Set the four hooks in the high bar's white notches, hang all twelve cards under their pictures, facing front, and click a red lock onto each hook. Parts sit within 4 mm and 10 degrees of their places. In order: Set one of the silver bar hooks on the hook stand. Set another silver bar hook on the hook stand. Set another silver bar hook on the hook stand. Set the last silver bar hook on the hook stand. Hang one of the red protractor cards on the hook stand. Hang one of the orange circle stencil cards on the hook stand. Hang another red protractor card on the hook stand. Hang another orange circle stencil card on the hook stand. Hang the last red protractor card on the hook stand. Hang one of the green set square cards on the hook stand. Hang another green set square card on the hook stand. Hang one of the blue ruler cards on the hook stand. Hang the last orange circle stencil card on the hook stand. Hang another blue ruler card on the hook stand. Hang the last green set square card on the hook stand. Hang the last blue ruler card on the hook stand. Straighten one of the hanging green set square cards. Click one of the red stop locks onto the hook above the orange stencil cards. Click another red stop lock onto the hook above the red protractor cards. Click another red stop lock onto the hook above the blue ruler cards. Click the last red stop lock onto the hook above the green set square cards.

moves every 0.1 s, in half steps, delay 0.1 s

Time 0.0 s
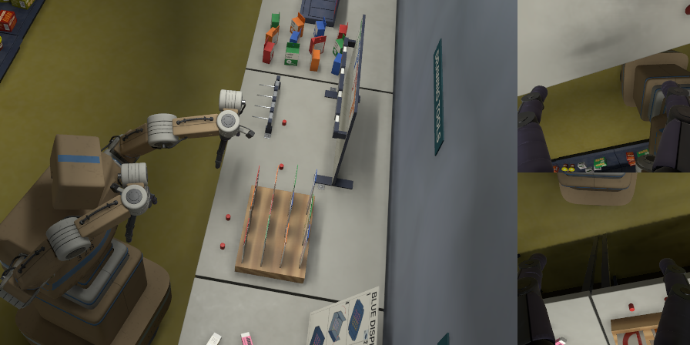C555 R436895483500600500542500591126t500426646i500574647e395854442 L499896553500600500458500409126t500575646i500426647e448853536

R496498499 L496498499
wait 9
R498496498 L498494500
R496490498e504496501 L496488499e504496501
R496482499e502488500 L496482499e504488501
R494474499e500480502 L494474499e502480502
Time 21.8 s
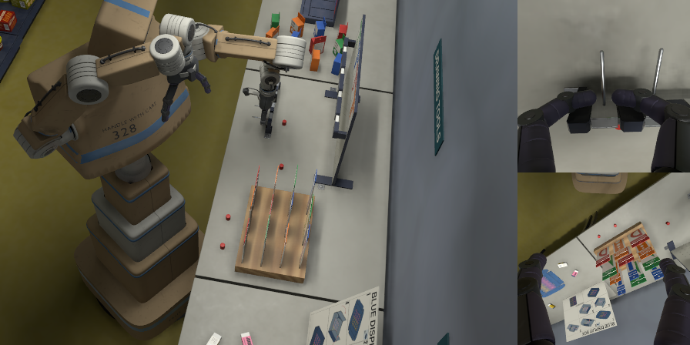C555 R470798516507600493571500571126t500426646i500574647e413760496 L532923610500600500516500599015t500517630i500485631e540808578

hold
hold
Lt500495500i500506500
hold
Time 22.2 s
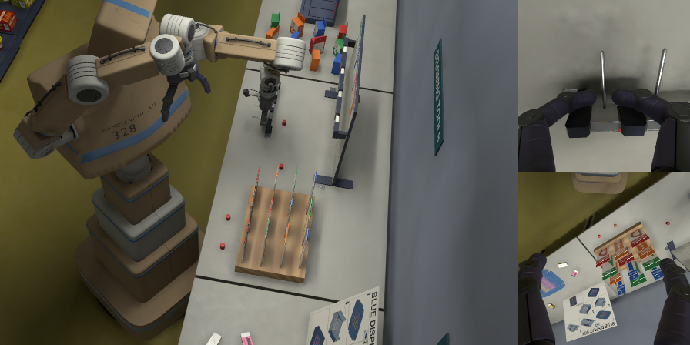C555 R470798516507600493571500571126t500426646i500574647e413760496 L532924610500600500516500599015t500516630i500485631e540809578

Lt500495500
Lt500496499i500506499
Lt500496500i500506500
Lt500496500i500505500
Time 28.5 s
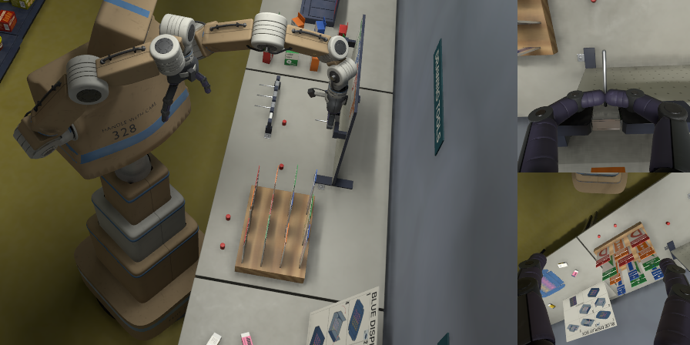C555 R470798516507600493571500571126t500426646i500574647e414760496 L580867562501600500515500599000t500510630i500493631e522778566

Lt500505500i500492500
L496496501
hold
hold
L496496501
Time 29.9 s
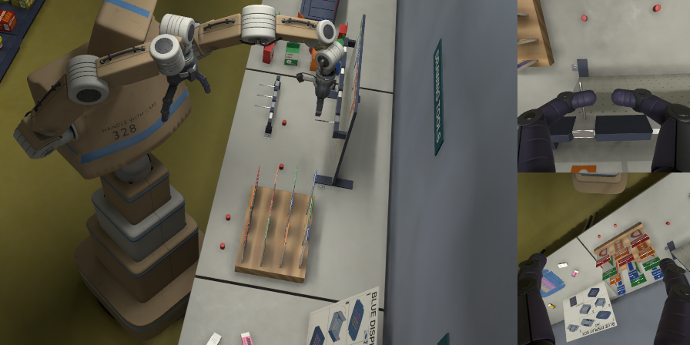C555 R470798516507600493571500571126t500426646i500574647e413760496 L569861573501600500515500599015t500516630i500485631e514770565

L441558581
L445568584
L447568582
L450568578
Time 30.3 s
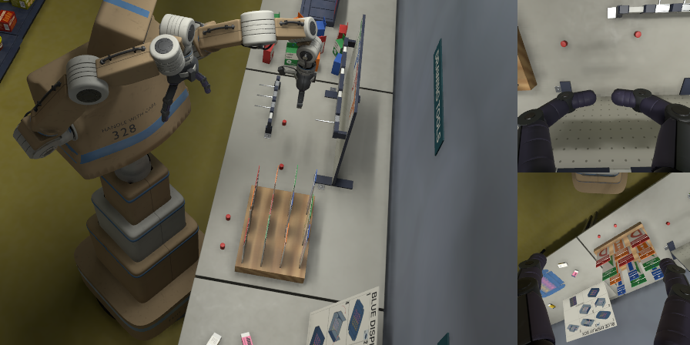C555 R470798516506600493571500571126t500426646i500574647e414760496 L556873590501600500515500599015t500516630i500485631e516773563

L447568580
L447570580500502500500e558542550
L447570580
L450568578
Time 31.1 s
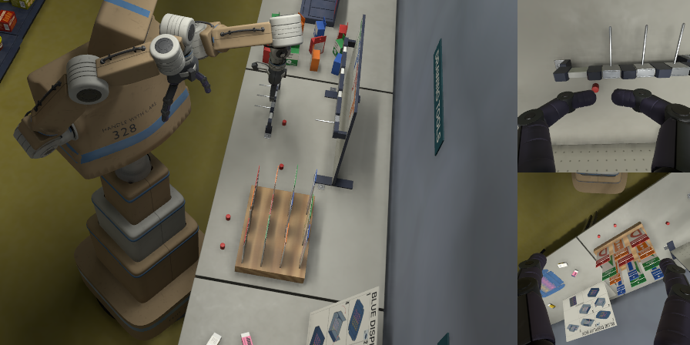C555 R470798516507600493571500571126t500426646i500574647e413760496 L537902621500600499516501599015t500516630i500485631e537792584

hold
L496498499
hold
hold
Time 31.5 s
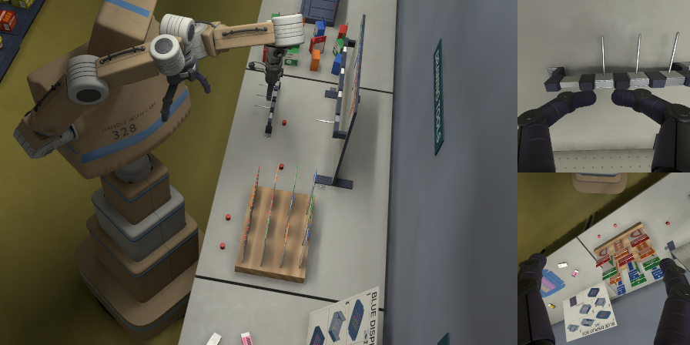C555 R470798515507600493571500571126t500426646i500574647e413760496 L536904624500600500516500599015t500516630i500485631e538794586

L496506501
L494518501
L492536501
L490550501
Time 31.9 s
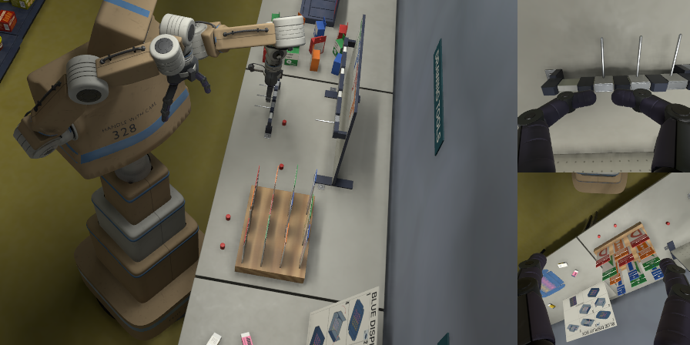C555 R470798516507600493571500571126t500426646i500574647e414760496 L535907624500600500516500599015t500516630i500485631e539795587

L488558500
L492556501500500500500
L494546501
L496534501
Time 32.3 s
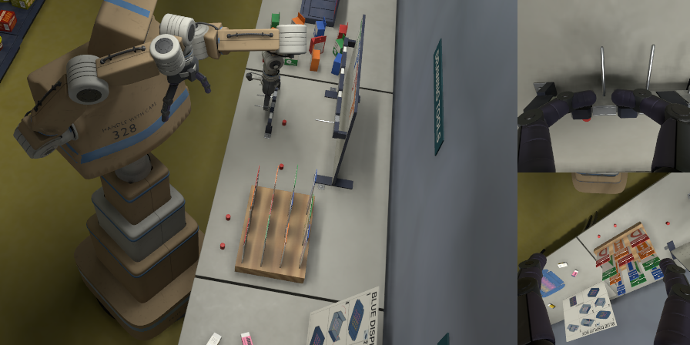C555 R470798516507600493571500571126t500426646i500574647e414760496 L534919624500600500516500599015t500516630i500485631e542805590

L498522500
L498512500
L498504500
hold
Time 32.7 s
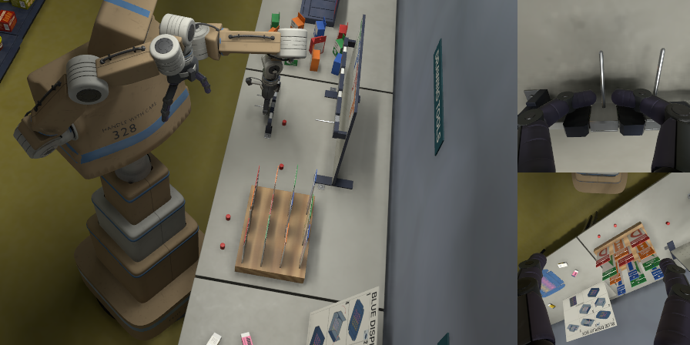C555 R470798516507600493571500571126t500426646i500574647e413760496 L534924624500600500516500599015t500516630i500485631e543810591

hold
Lt500493500i500506500
hold
hold
Lt500496500i500506500
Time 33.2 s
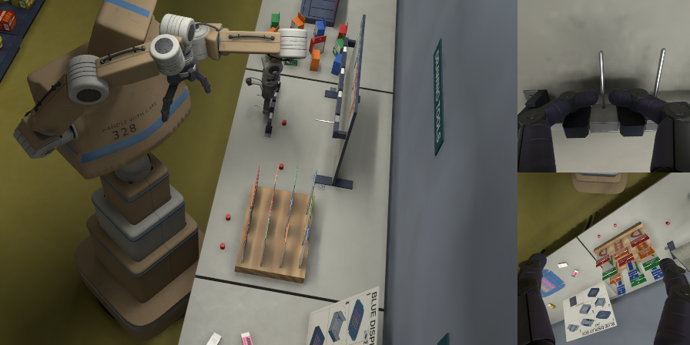C555 R470798516507600493571500571126t500426646i500574647e413760496 L534924624500600500516500599007t500511630i500488631e543811591

Lt500497500i500506500
Lt500497500
Lt500499498i500505497
Lt500493494i500513490
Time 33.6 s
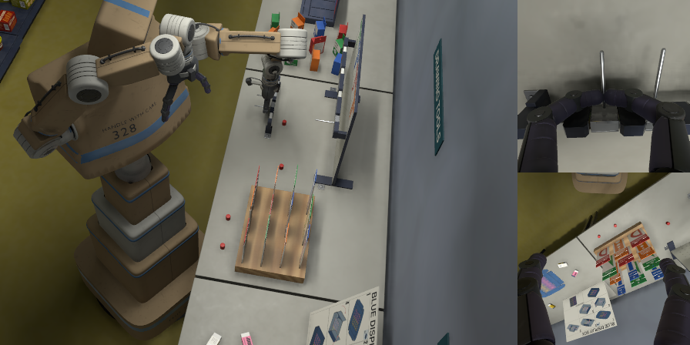C555 R470798516507600493571500571126t500426646i500574647e414760496 L534924624500600500516500599000t500508630i500493631e543811591

Lt500488490i500521483
Lt500489492i500518487
Lt500488492i500519486
Li500520486
Lt500487491i500520485
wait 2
L496486499
L496470499i500522484
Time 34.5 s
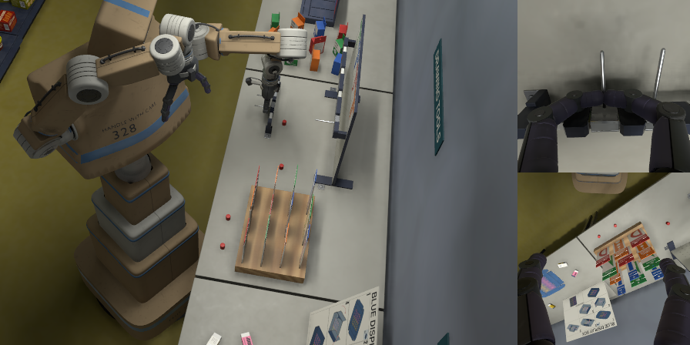C555 R470798516507600493571500571126t500426646i500574647e414760496 L534923624500600500516500599000t500507629i500494630e543811591

L498448500
L498432498e487442488
L507424489t500486490i500522483e481434477
L519420478e475434462
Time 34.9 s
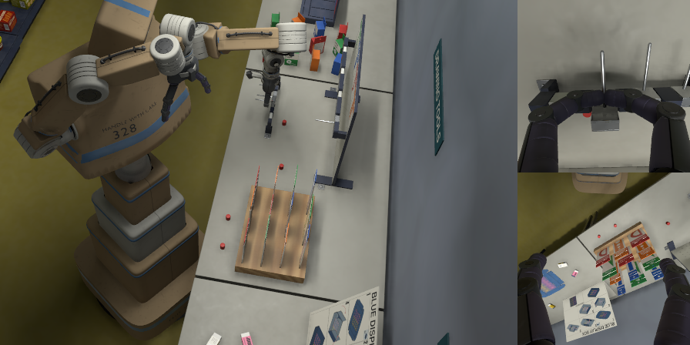C555 R470798516507600493571500571126t500426646i500574647e413760496 L534913624500600500516500599000t500507630i500494631e541803589

L535418464e467436447
L549416450e457434442
L556412445e451434443
L556410445e450440453
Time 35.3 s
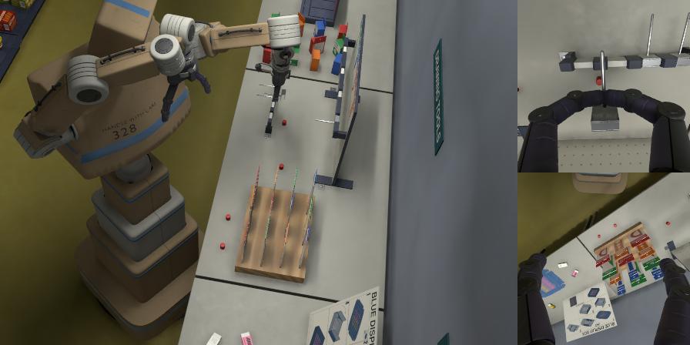C555 R470798516506600493571500571126t500426646i500574647e414760496 L543896616500600500516500599000t500507630i500494631e534789579

L555408447e452446466
L553410448e455452476
L555408447e457456486
L553410446
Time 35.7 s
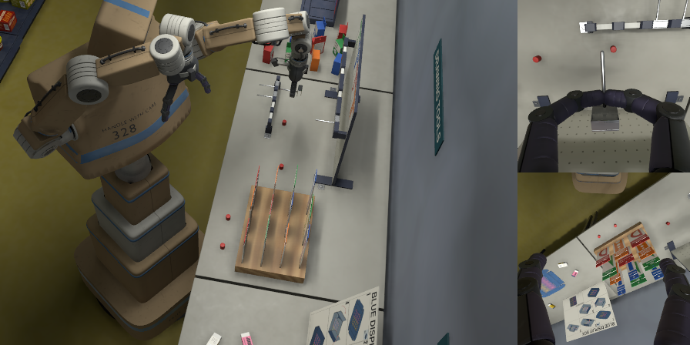C555 R470798516507600493571500571126t500426646i500574647e414760496 L554878605500600500516500599000t500507630i500494631e523777571

L553408446
L551412450500498500500
L537432460
L523454475
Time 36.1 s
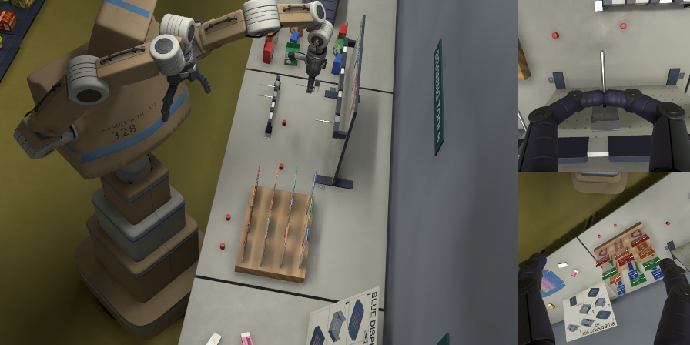C555 R470798516507600493571500571126t500426646i500574647e414760496 L566860594500600501515499599000t500507630i500494631e516769571

L510476487
hold
hold
hold
hold
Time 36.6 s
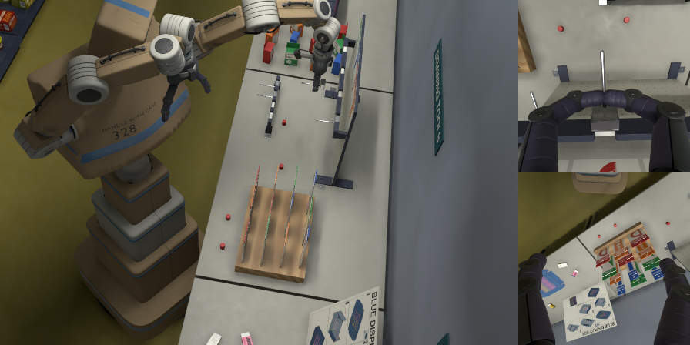C555 R470798516507600493571500571126t500426646i500574647e414760496 L568856592500600500515500599000t500507630i500494631e515768573

L510498497
L527500493
L548502490
L560504490502500498500
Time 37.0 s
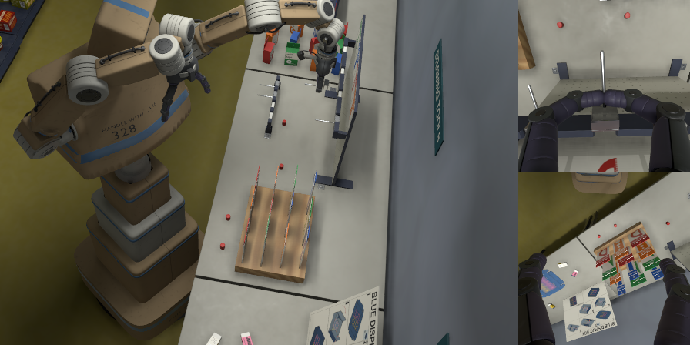C555 R470798516507600493571500571126t500426646i500574647e414760496 L572857591499600500515500599000t500507630i500494631e517769575

L550508490
L533512492
L515510496
L504506499
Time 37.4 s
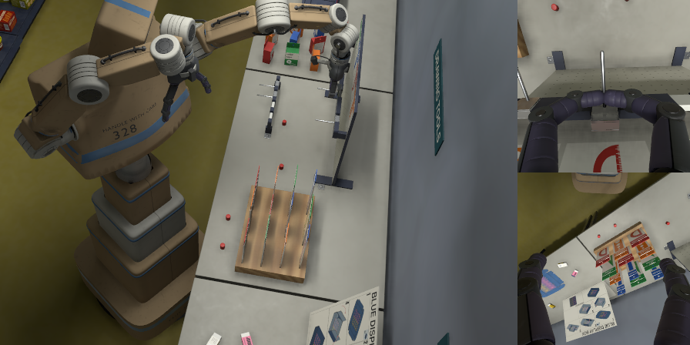C555 R470798516507600493571500571126t500426646i500574647e413760496 L582859589500600501515499599000t500507630i500494631e524774579

L500502500
L502498498
L502496498
L502498500
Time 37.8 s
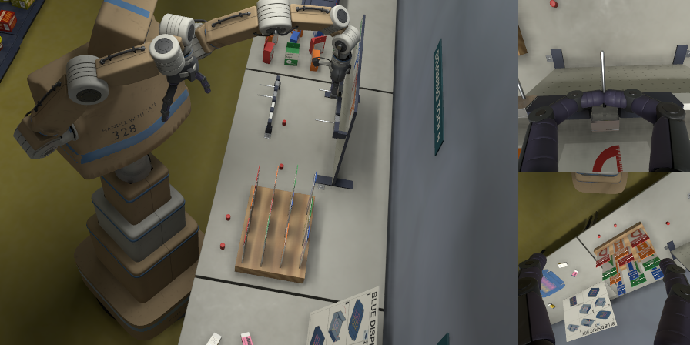C555 R470798516507600493571500571126t500426646i500574647e413760496 L584860589500600501515499599000t500507630i500494631e525775580

L498502500
L496508499
L496516499
L496524501
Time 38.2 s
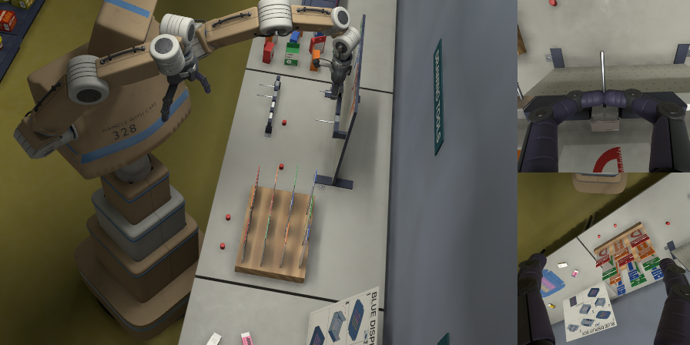C555 R470798516507600493571500571126t500426646i500574647e413760496 L584862589500600501515499599000t500507630i500494631e526776580

L496524501
L496516501
L496506499
hold
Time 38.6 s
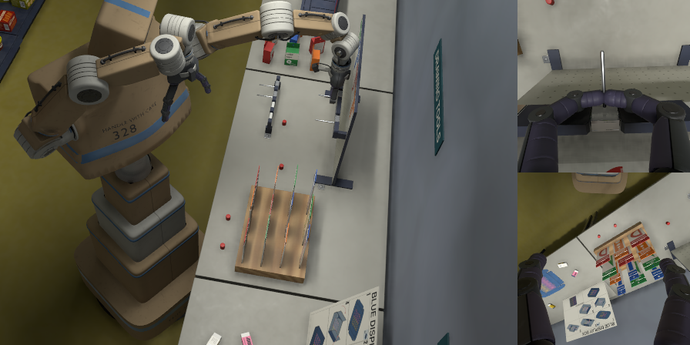C555 R470798516507600493571500571126t500426646i500574647e413760496 L584867589500600501515499599000t500507630i500494631e528778579

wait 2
L496496501
Lt500489492i500518487
Lt500496498i500507497
Lt500501500i500499500
Lt500503500i500497500
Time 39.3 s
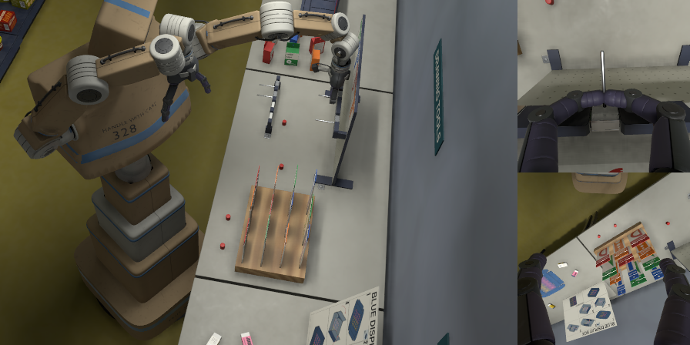C555 R470798516507600493571500571126t500426646i500574647e413760496 L584867589500600501515499599000t500507630i500494631e528778579

Lt500505500i500494500
Lt500509500i500490500
Lt500506500i500492500
Li500495500
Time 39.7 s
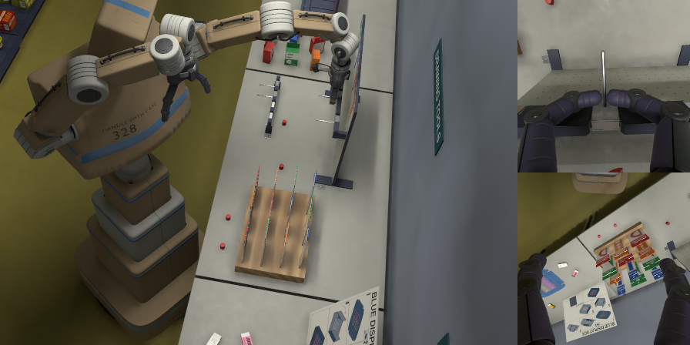C555 R470798516507600493571500571126t500426646i500574647e413760496 L584867589500600501515499599007t500512630i500489631e528778579

hold
hold
L496496499
L496488499
L496480501
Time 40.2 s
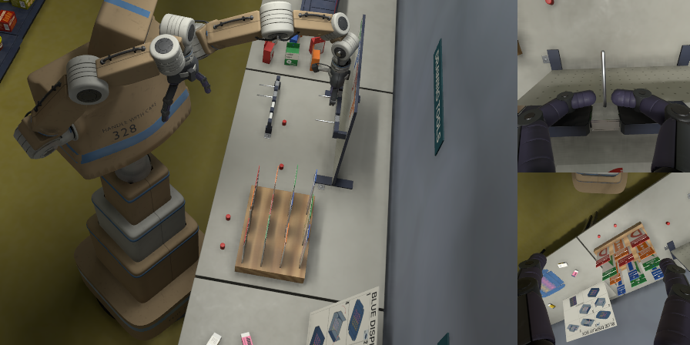C555 R470798516507600493571500571126t500426646i500574647e413760496 L584867589500600501515499599015t500516630i500484631e528778579

L491470507
L486466516
L475468535
L463482556
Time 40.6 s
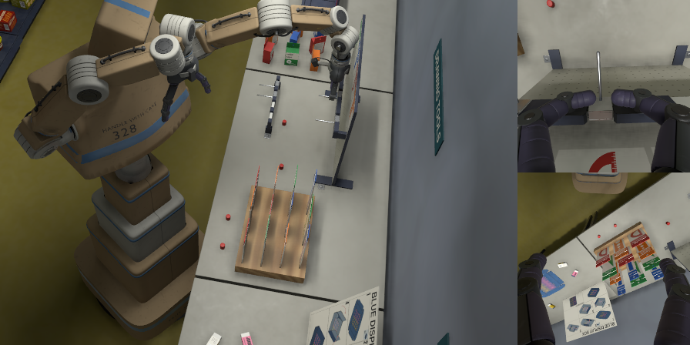C555 R470798516507600493571500571126t500426646i500574647e413760496 L583861591500600501515499599015t500516630i500484631e526775580

L448502574
L439524583
L435542578
L432556572
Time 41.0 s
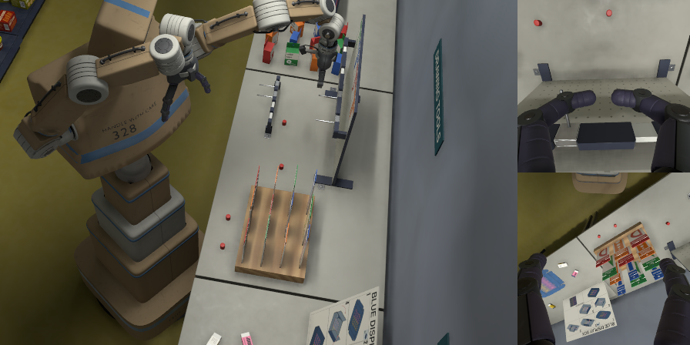C555 R470798516507600493571500571126t500426646i500574647e413760496 L572864606501600501515499599015t500516630i500484631e524773580

L431568564
L430576561500502500500
L430576559
L430576559500500500500
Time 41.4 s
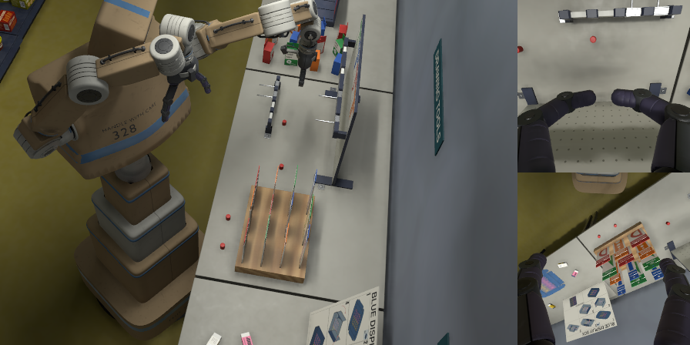C555 R470798516507600493571500571126t500426646i500574647e414760496 L559879619501600500516500599015t500516630i500484631e528778581

L432576558
L432576556
L435570552
L444558545500500500500e523542557
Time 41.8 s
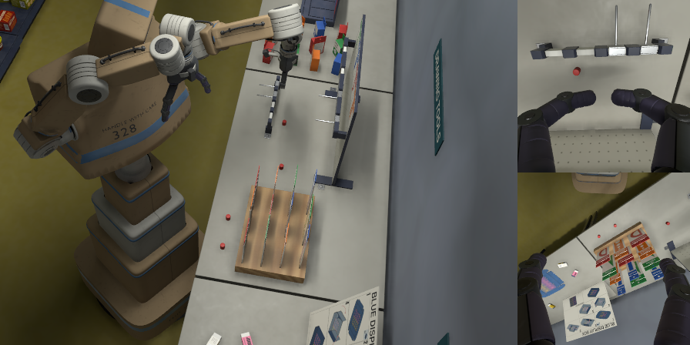C555 R470798516507600493571500571126t500426646i500574647e413760496 L546895631500600500516500599015t500516630i500484631e535788588

L459542533
L473526521
L485512510
hold
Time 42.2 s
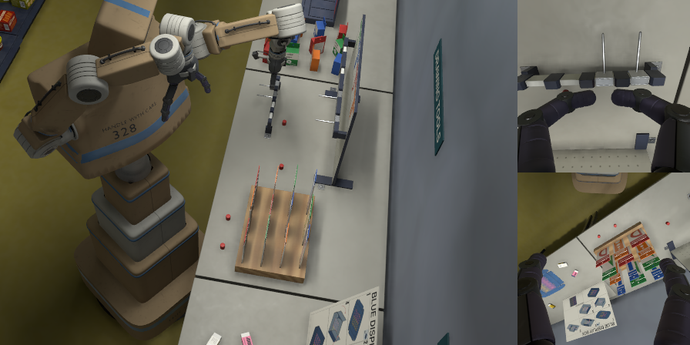C555 R470798516507600493571500571126t500426646i500574647e413760496 L538904637500600500516500599015t500516630i500484631e539794598

hold
hold
L496506501
L494518501
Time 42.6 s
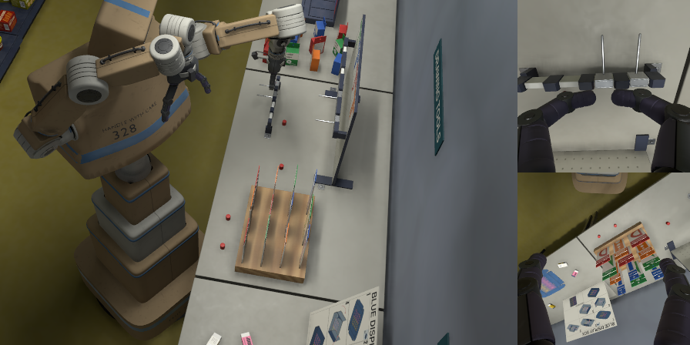C555 R470798516507600493571500571126t500426646i500574647e414760496 L538904637500600500516500599015t500516630i500484631e539795598

L490536501
L490548501
L490556503500500500500
L492556501
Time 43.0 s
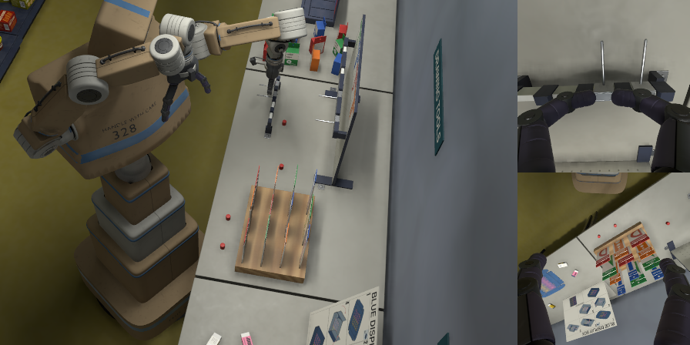C555 R470798516507600493571500571126t500426646i500574647e414760496 L537913638500600500516500599015t500516630i500484631e541800601

L494546501
L496536499
L496522499
L496512498
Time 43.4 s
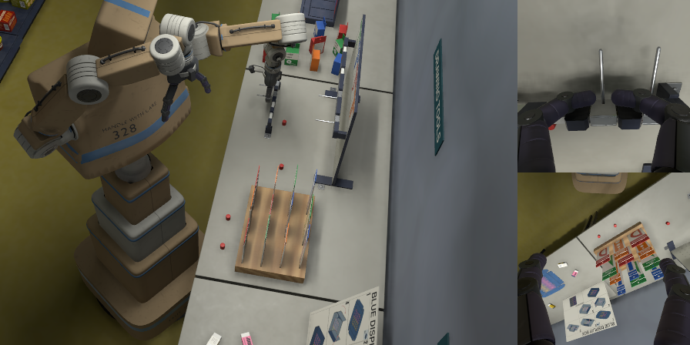C555 R470798516507600493571500571126t500426646i500574647e413760496 L536922638500600500516500599015t500516630i500484631e542808604

L498504500
hold
hold
Lt500495500i500505500
hold
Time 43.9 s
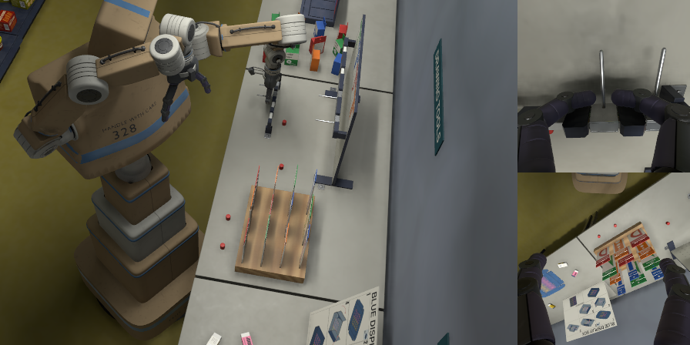C555 R470798516507600493571500571126t500426646i500574647e413760496 L536924638500600500516500599015t500516630i500484631e542810605

Lt500495500i500505500
Lt500497500i500505499
Lt500497500i500505499
Lt500497500i500505500
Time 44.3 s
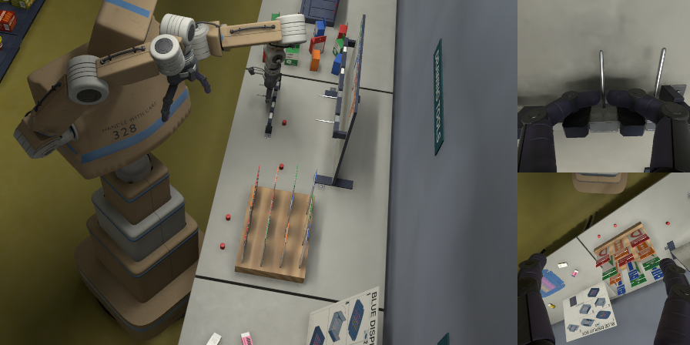C555 R470798516507600493571500571126t500426646i500574647e413760496 L536924638500600500516500599004t500510630i500489631e542810605

Lt500496500i500505500
Lt500501500i500501500
Lt500496496i500509494
Lt500497496i500507494
Lt500497498i500505497
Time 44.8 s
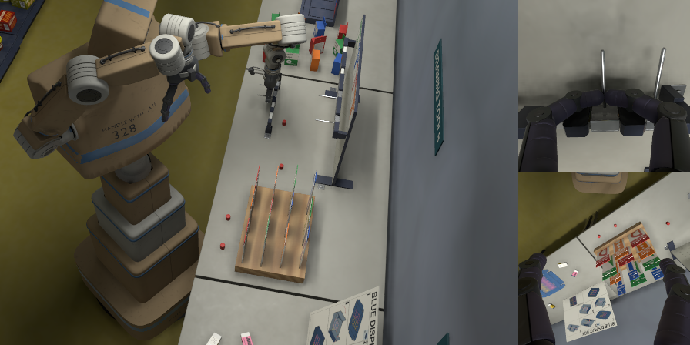C555 R470798516507600493571500571126t500426646i500574647e414760496 L536924638500600500516500599000t500509630i500493631e542810605

hold
Lt500497499i500505498
Lt500496499i500506497
hold
L496496499
L496488499t500496498i500508496
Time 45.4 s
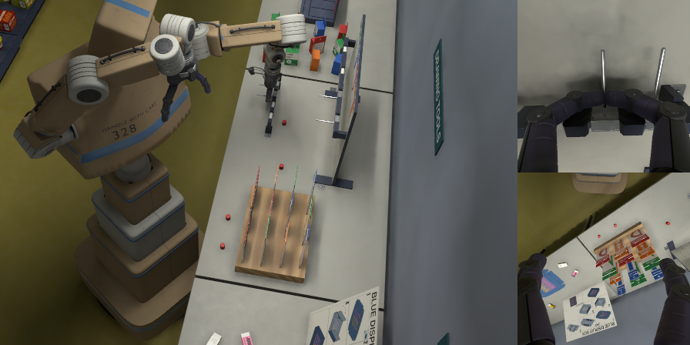C555 R470798516507600493571500571126t500426646i500574647e414760496 L536924638500600500516500599000t500508629i500494630e542809605

L496474499t500495497i500509494
L498454500
L498436500t500494496i500511493
L502422496
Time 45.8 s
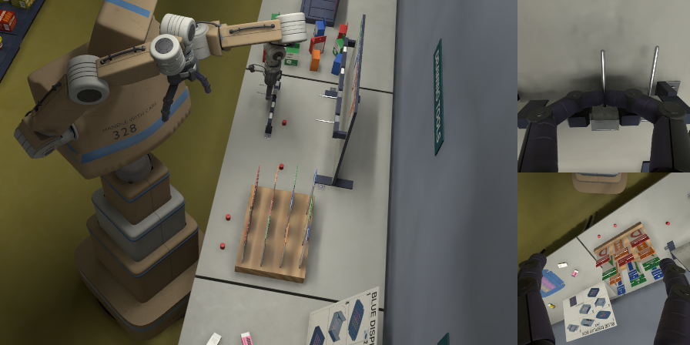C555 R470798516506600493571500571126t500426646i500574647e413760496 L536919638500600500516500599000t500508630i500494630e542806603

L511414491t500493496i500512492
L526406483
L539400479t500492495i500514491
L546398474
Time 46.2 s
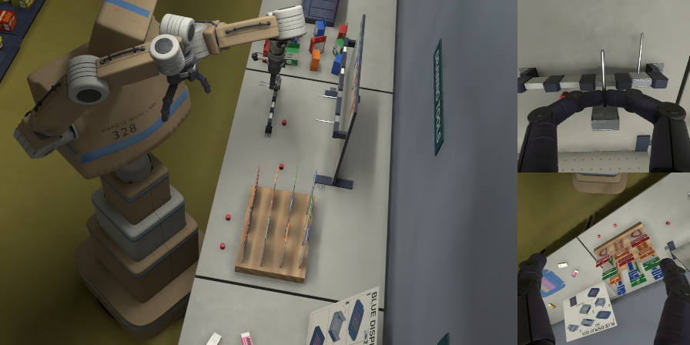C555 R470798516507600493571500571126t500426646i500574647e414760496 L539902636500600500516500599000t500508630i500494630e539794596

L550396470t500491494i500515489
L556400469
L561406468t500490494i500517488
L567410464
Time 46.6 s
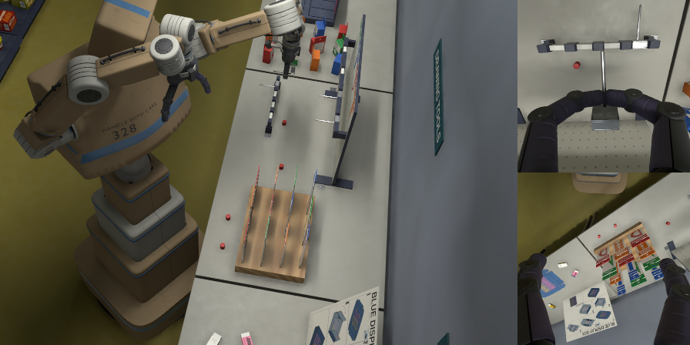C555 R470798516507600493571500571126t500426646i500574647e414760496 L550882630500600500516500599000t500508630i500494631e532781587

L570414461t500489493i500518487e473460505
L568420460t500489492i500519486e478466515
L563426464
L548442472t500488491i500520484
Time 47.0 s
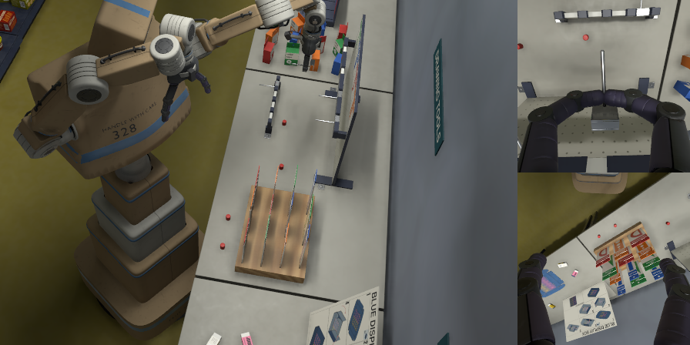C555 R470798516507600493571500571126t500426646i500574647e413760496 L565865622500600500516500599000t500507630i500494631e525773586

L531460482
L511480491t500487491i500521483
hold
Lt500486490i500523481
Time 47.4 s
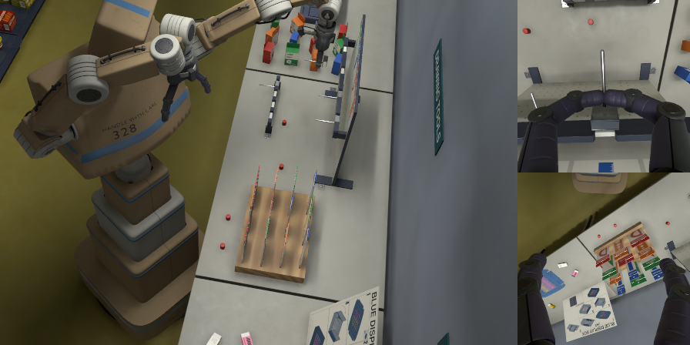C555 R470798516507600493571500571126t500426646i500574647e413760496 L572856618500600500516500599000t500507630i500494631e524770589

hold
L500498500
L512498498
L527500495
